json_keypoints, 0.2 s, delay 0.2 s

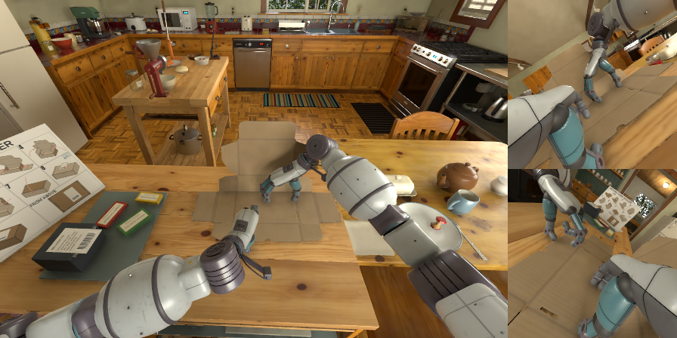R 718 -7 23, 1 1 -100, -14 99 1, 80, tips 21 8 153, 30 108 155, 6 109 155. L 557 83 24, 41 -2 -91, -91 3 -41, 36, tips 24 -19 139, 23 -96 140, 8 -54 93. Base. Head 9 41. Camera 160 13 647, 75 11 -66, 15 -99 0
{"right": {"points": [717.5, -8.7, 142.5, 725.6, -57.1, 22.0, 711.3, 42.2, 23.0], "thumb": [21.5, 7.6, 152.9], "index": [29.8, 108.0, 154.5], "middle": [6.1, 108.5, 154.5]}, "left": {"points": [507.7, 85.3, 132.7, 531.9, 83.7, 11.9, 582.9, 82.0, 35.2], "thumb": [24.1, -18.5, 139.4], "index": [23.4, -95.6, 139.6], "middle": [8.3, -54.4, 93.4]}, "base": [0.0, 0.0, 0.000], "head": [0.151, 0.720]}

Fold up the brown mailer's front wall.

{"right": {"points": [718.3, -10.7, 119.4, 724.4, -56.7, -1.4, 709.2, 39.0, 0.3], "thumb": [19.4, 12.5, 153.1], "middle": [6.8, 110.6, 156.3]}, "left": {"points": [499.0, 87.1, 142.8, 550.2, 84.7, 32.4, 584.1, 83.5, 55.9], "thumb": [22.6, -24.5, 137.2], "middle": [8.5, -54.6, 93.6]}, "base": [0.1, 0.0, 0.000]}
